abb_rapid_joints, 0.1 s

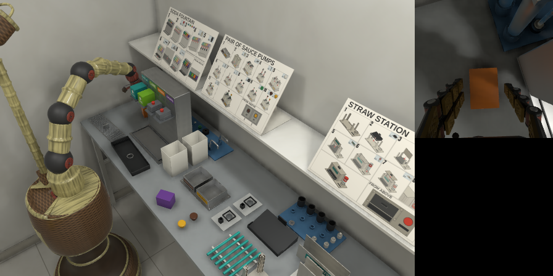R joints -31 27 25 69 -14 49 54, 688 328 81, 24 -8 -97, -26 -97 1, 75. Torso joints 151. Base. Camera -141 -1387 1398, 46 60 -65, 79 -62 -2
MoveAbsJ [-30.6,27.2,25.0,69.3,-14.5,49.0,54.3], vmax, fine, tool0;
g_MoveTo 75.1;
Set_torso [150.7];
Set_base [0.0,0.0,0.0];

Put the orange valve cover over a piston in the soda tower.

MoveAbsJ [-30.5,27.9,25.7,69.5,-14.8,47.4,54.8], vmax, fine, tool0;
Set_base [0.0,0.1,0.0];
